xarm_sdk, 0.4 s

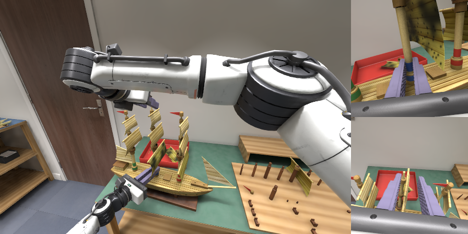R 630 10 469, 77 -38 -51, -44 -90 1, 36. L 663 10 132, 73 -67 -9, -68 -74 0, 15. Base. Camera 162 -13 623, 91 -14 -40, -15 -99 0
right.set_servo_cartesian([629.5, 9.8, 469.4, 178.9, -59.2, -25.0])
right.set_gripper_position(238)
left.set_servo_cartesian([662.6, 9.9, 131.8, 178.1, -85.1, -40.6])
left.set_gripper_position(97)
base.move(0.0, 0.0, 0.0)

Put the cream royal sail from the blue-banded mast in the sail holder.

right.set_servo_cartesian([641.0, 18.3, 463.9, 179.2, -59.6, -24.7])
left.set_servo_cartesian([662.5, 9.9, 131.8, 178.8, -85.0, -41.2])
left.set_gripper_position(0)
base.move(0.1, 0.0, 0.0)
